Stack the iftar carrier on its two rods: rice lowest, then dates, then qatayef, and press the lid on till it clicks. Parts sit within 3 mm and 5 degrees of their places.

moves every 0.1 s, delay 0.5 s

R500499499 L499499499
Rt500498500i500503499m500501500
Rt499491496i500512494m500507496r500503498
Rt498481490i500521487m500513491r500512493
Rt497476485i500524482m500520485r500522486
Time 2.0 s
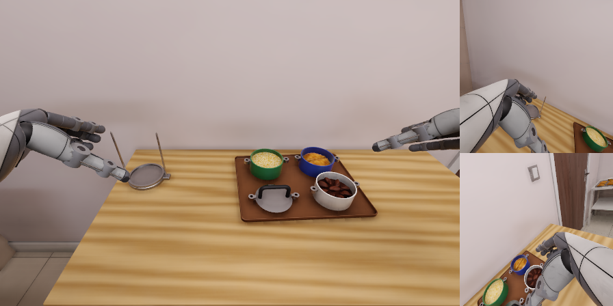C536 R577552333452565559585518549104t509490633i525612635m507613635r489613631e653541257 L454547318553567552567505426103t509510633i525388635m507387635r489387631e369491239

Rt498480486i500519482m500520484r500522483
Ri500511488r500518484
Ri500505494m500510491
Rt500498498
Rm500503497
R498499499
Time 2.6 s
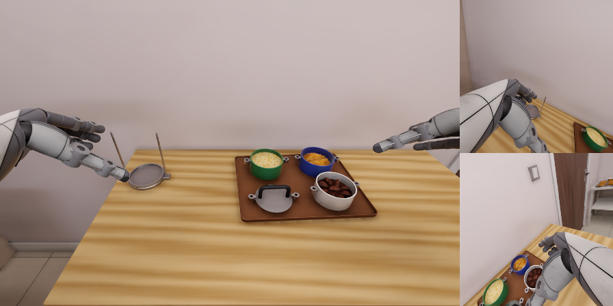C536 R577552333452565559585518549104t507472624i525631624m507626627r489625624e653541257 L454547318553567552567505426103t509510633i525388635m507387635r489387631e369492239

R495501498500499503500
R489503498499498507500e500503501
R483505498498497511500e500502501 L500500499
R476506497496497516500e500502503
R469506495494496521500e501505504
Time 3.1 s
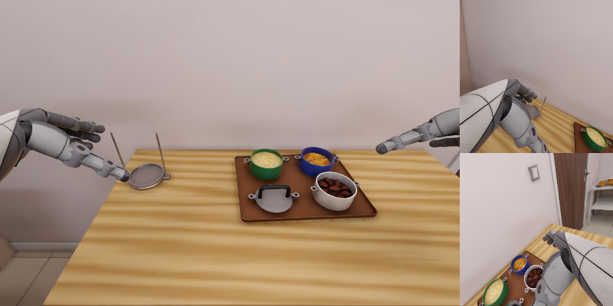C536 R577552333452565559585518549104t506461615i525642612m507643612r488643609e653541257 L454547318553567552567505426103t509510633i525388635m507387635r489387631e369492239

R463506492492496526500e500506505
R459504490490496531500e500511506
R455501488487497536500e500512507
R454495486483498540500e500512507
R454489485478500545500e498513508
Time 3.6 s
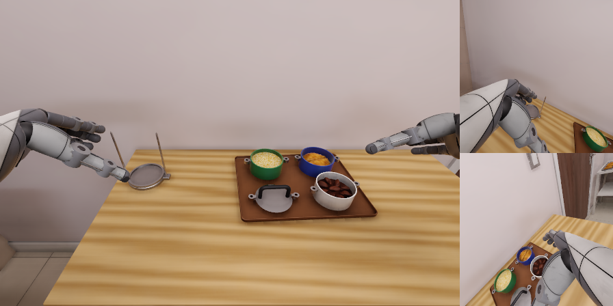C536 R570554333441559555580532551104t506461614i525643612m507643612r488643608e652542258 L454547318553567552567505426103t509510633i525388635m507387635r489387631e369491239

R456483486473502548500e499515509
R461477489468504551500e498516509
R468471495464506553500e499516508
R476469503459509554500e499517510
R485467513454510555500e498519513
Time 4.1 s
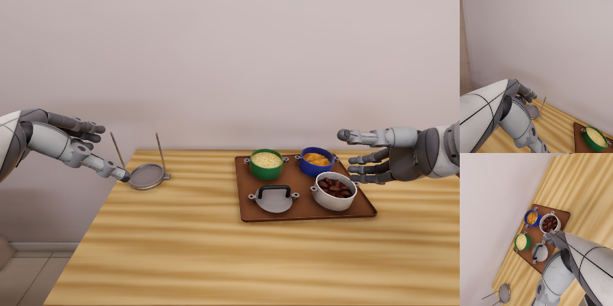C536 R547555327413525543544579542104t506461614i525643612m507643612r489643608e652545261 L454547318553567552567505426103t509510633i525388635m507387635r489387631e369491239

R495468525450511556500e497520515
R505472538448512556500e495521517
R513478549448513556500e493523520
R519485560447515557500 Le500500500
R523496569447517554500
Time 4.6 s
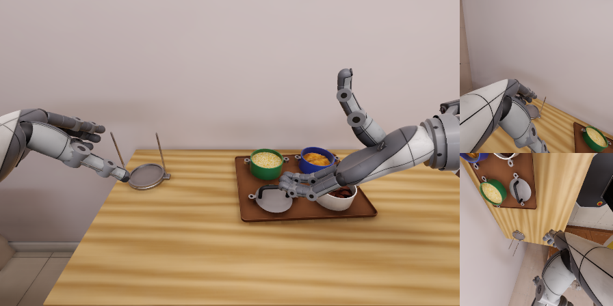C536 R528540325422473556459590486104t506461614i525643612m507643612r489643608e652550265 L454547318553567552567505426103t509510633i525388635m507387635r489387631e369491239

R521507572450518549500e482515537
R515518569453518542500
R507530562455518535500
R499538551457517528500
R492544539459517521500
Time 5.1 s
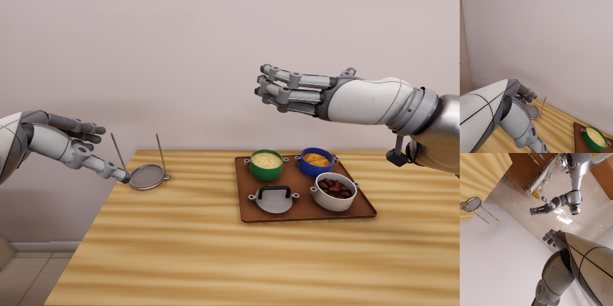C536 R534528348467490594408481465104t506461614i525643612m507643612r489643608e649557274 L454548318553567552567505426103t509510633i525388635m507387635r489387631e370491239

R488548528461517514500e473490537
R486548517464516509500e474486533 Le499503500
R486546507466515505500e474486530
R487542498469514502500e475485527 Le499503500
R488536492472513499500e476483524
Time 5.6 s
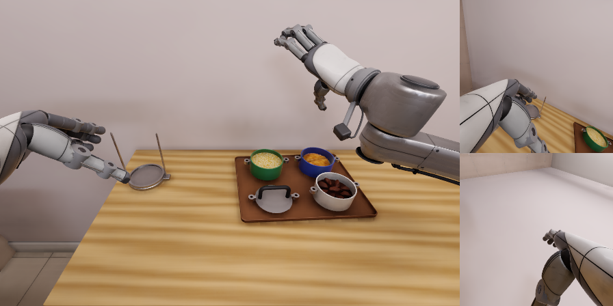C536 R541542382482554582448424538104t506461614i525643612m507643612r489643608e639561293 L454548318553567552567505426103t509510633i525388635m507387635r489387631e370491239

R491532489476511496500e478486520
R493523487480509495500e481486517
R495519487483508495500e482487514
R497514488487507495500e486488511
R498510490490505496500e489491508
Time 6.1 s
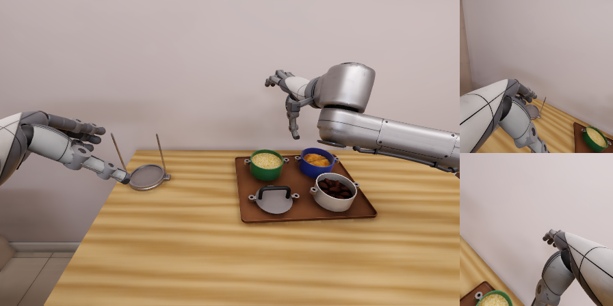C536 R535569389487591538478459589104t506461614i525643612m507643612r489643608e626555309 L454548318553567552567505426103t509510633i525388635m507387635r489387631e370491239

R499504493494503497500
R500502496497501498500
hold
hold
hold
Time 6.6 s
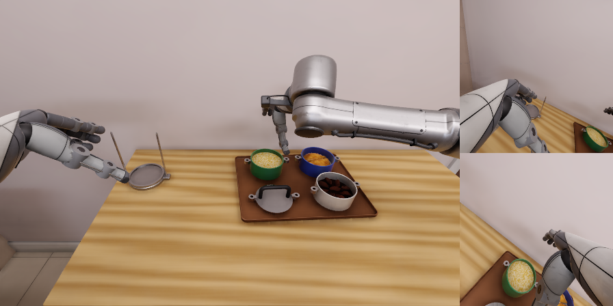C536 R532582382497600506493494600104t506461614i525643612m507643612r489643608e617548317 L454547318553567552567504426103t509510633i525388635m507387635r489387631e370491239

hold
hold
R500498498
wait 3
R500508505t500501501i500497504m500497504r500497503 L496495494e488514502
R500517511t501505504i500493507m500494507r500493506 L491490488e476529500
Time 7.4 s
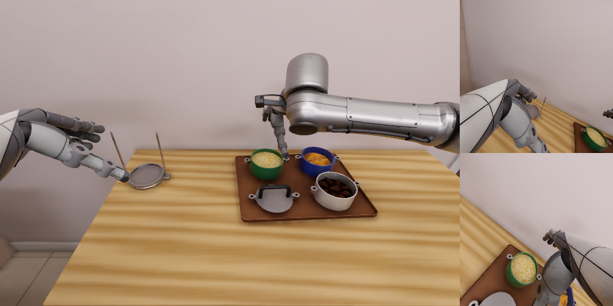C536 R532584380500600500495500600104t506461614i525643612m507643612r489643608e615546319 L454547318553567552567504426103t509510633i525388635m507387635r489387631e370491239

R498528517t501508507i500490509m500491509r500490509 L483486481e470539492
R498534520t501510509i500489509m500489509r500489510 L479482476
R499536521t501510508i500494505m500494505r500493506 L478480474
R499534521t501506504i500495504m500494504r500496504 L480480474
R500527517i500496503m500496503r500497502 L484484479
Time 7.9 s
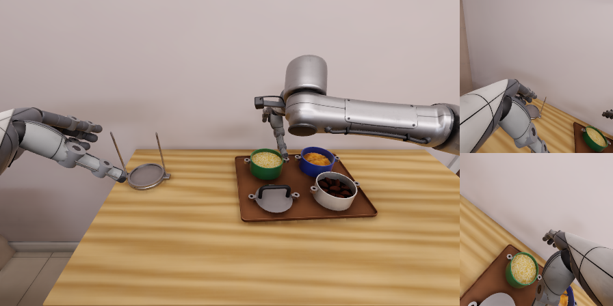C536 R532586382500600500495500600104t506461615i525641614m507641614r489641610e614546319 L453546316553567552567505426103t509510633i525388635m507387635r489387631e367494239

R501520512i500497502 L488488485
R501511506m500499501 L494493491
Rt500501500
Rt499500500i500497501m500499500
Rt500499499i501500500m499500500
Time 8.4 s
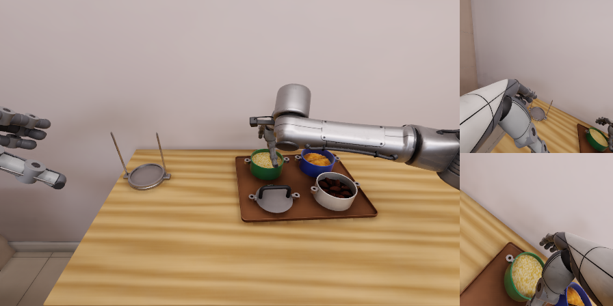C536 R531603392500600499495501600104t507474625i525629624m507629625r489629621e611557322 L442537305553566552567505426103t509510633i525388635m507387635r489387631e354514230

Ri500501500m500501500
Rm500501500 L501499499
Rt500499500
L502498498
hold
hold
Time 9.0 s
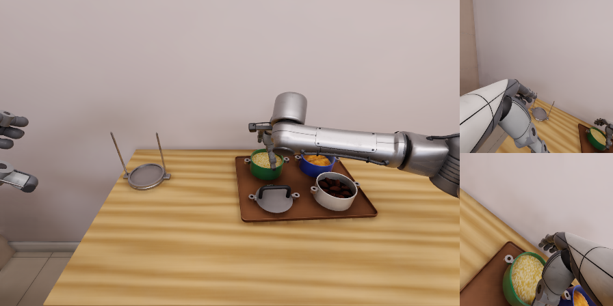C536 R531607395500600500495500600104t507476626i525626626m506627626r489628622e609560322 L440535302553567552567504426103t509510633i525388635m507387635r489387631e351521227

hold
R501501498
R502504497
R503510497
R502515498
R501516499
R500514499
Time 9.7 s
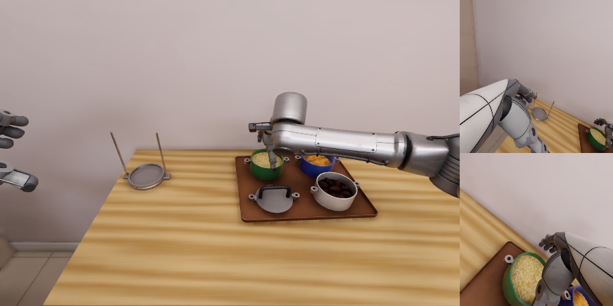C536 R531607395500600500495500600104t507475626i525627626m506627626r489628622e609560322 L440535302553567552567504426103t509510633i525388635m507387635r489387631e351520227

R500510499
R500505499
R500502499
hold
hold
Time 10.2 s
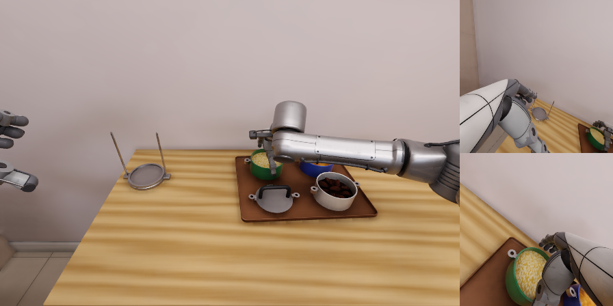C536 R532613394500600500495500600104t507475626i525627626m506627626r489628622e610564321 L440535302553567552567504426103t509510633i525388635m507387635r489387631e351520227

R501499499
hold
hold
Rt500503501i500496503m500496503r500497502
Rt501505501i500494504m500494504r500496503
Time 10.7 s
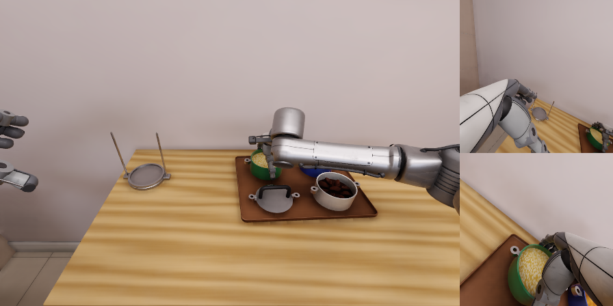C536 R532616394500600500495500600104t507475626i525627626m506627626r489628622e610566321 L440535302553567552567504426103t509510633i525388635m507387635r489387631e351520227

Ri500494504r500496503
Rt500504501i500494504m500494503r500496503
Rt500504502m500495503r500496503
Rt500504503i500499500m500495503r500496503
Rm500498501r500495503
Rt500504502m500501499r500495503
Rt500499499r500495503
Rr500495502
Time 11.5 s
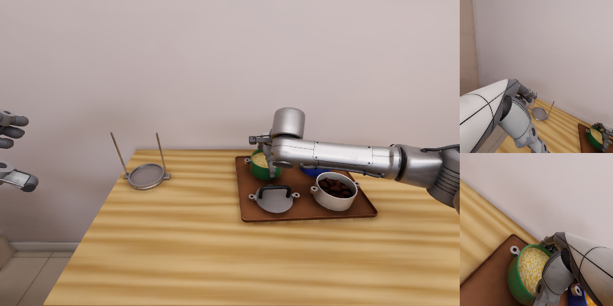C536 R532616394500600500495500600104t508481627i525622630m506621631r489623625e610566321 L440535302553567552567504426103t509510633i525388635m507387635r489387631e351520227

Rt500501500r500494501
Rt500504502r500499500
hold
Rt500503502r500501500
Rt500503502
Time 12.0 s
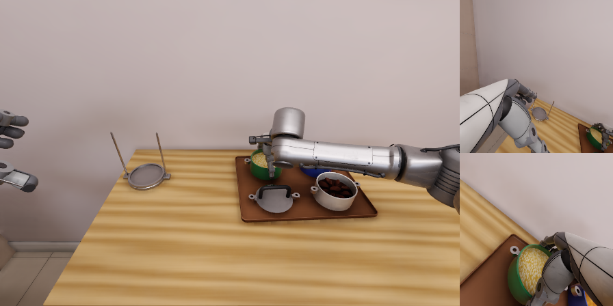C536 R532616394500600500495500600104t508485631i525622630m506620632r489616630e610566321 L440535302553567552567504426103t509510633i525388635m507387635r489387631e351520227

hold
Rt501505501
Rt500518504i500491503m500495501r500497501
Rt501535504i499481506m500489502r500495501
Rt501547501i499473506m500484502r500492502
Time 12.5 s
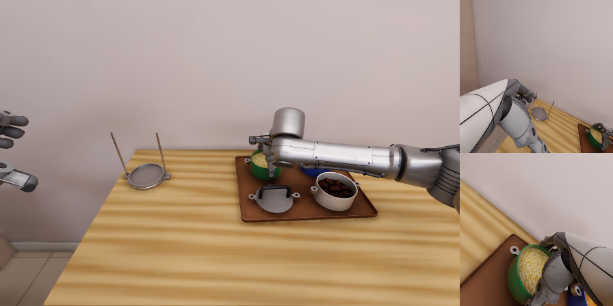C536 R532616394500600500495500600104t508487632i525621630m506620631r489615630e610566321 L440535302553567552567504426103t509510633i525388635m507387635r489387631e351520227

Rt501545500
Rt500543500m500484502r501492502
Rt500542500r501493501
Rt500543500r501494501
R500499499t499543500
R500497499t499543500r501492502e498496502
R501493499t499543500r501491502e500494501
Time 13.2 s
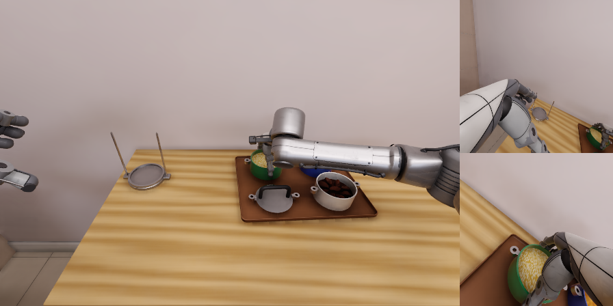C536 R532616394500600500495500600104t510496634i525617631m506618632r488614631e610566321 L440535302553567552567504426103t509510633i525388635m507387635r489387631e351520227

R501488499t499543499e499492502
R501479499t499543499r501493502e501489501
R501471499t499543499e500485502
R501466499t499543500r501493501e498483503
R500465499t498543500r501495501e499482502
R500470499t498543500e498485502
R500479499500501500500t498543500r501492502e498488502
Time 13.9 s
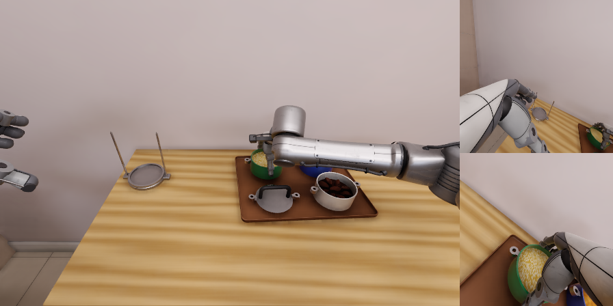C536 R532614394500600500495500600104t510495634i526617631m506618632r488614631e610564321 L440535302553567552567504426103t509510633i525388635m507387635r489387631e351520227

R500486500t498543500
R501494499t498543500r501493501
Rt498543499r501495501
Rt498543499r501494501
Rt498543499m500484501r501492502
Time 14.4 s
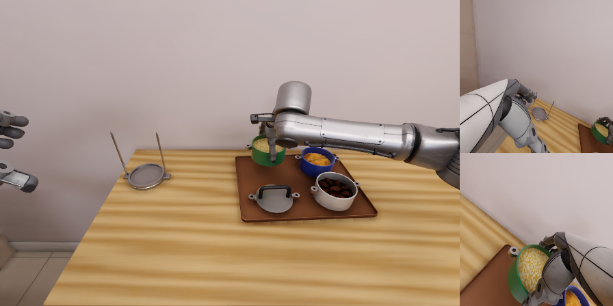C536 R532600394500600500495500600104t510495634i526617631m507618632r489615631e610556322 L440535301553567552567504426103t509510633i525388635m507387635r489387631e351520227

R496493499t498542500i497477505
R488485498t498542500
R476478497t497543500r501493501
R463475495501501500500t497543500r501494501
R454475495t497543500
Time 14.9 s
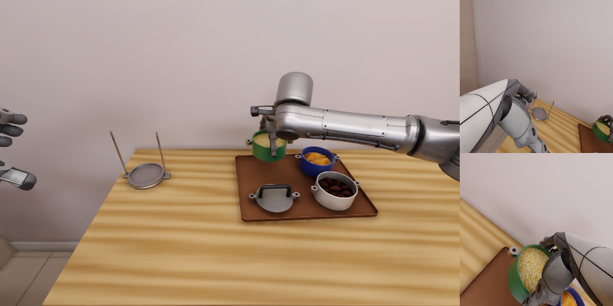C536 R532596394500600500496500600104t510496634i526617631m507618632r489614631e610553322 L440534301553567552567504426103t509510633i525388635m507387635r489387631e351520227

R451476495t497543500r501492502
R449477495500501500500t497543499e455486517
R449478494t497543499e452485515
R449479494501501500500t497543499r502494501e453487512
R449480494501501500500t497542499e452487509
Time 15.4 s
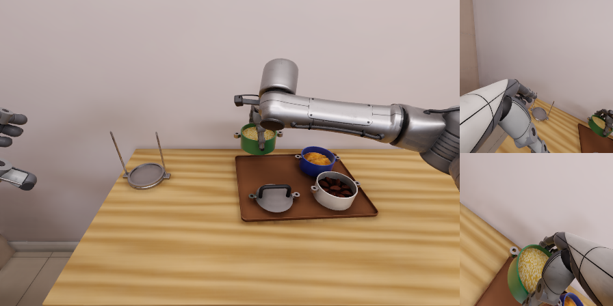C536 R520588393500600500497500600104t510495634i525617631m507618632r489614631e603550326 L440534301553567552567504426103t509510633i525388635m507387635r489387631e351520227

R449479494t496542500
R449479494501501500500t496542500r501492502
R450479495t496543500
R450479495501501501500t496543499
R450479494t496543499i498478504r502495501
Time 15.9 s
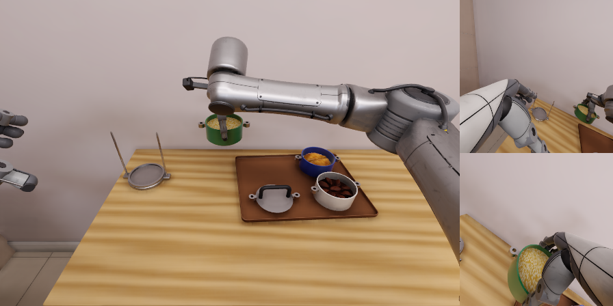C536 R493578391500600500499500600104t510496634i525617631m507618632r489614631e580544335 L440534301553567552567504426103t509510633i525388635m507387635r489387631e352520227

R450480494501501501500t496543499e447483490
R449482494t496542499
R448483494502501500500t496542500r501493501
R449490494t496542500
R451498495502501501500t496542500
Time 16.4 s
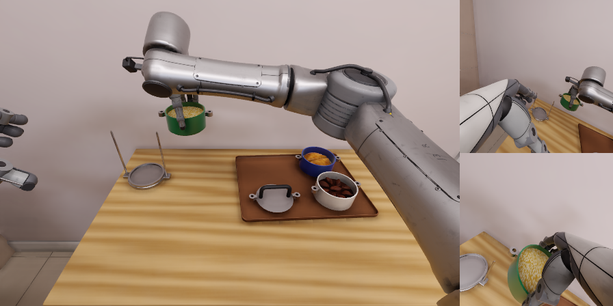C536 R466568389500600500501500600104t510495634i525617631m507618632r489614631e553537336 L440534301553567552567504426103t509510633i525388635m507387635r489387631e352520227

R462507496t496543500r501491502
R478514497502501501500t495543500r501490502e472506487
R492513499t495543500e487503495
R499506500t495543500r502492502e494501498
Rt495543500
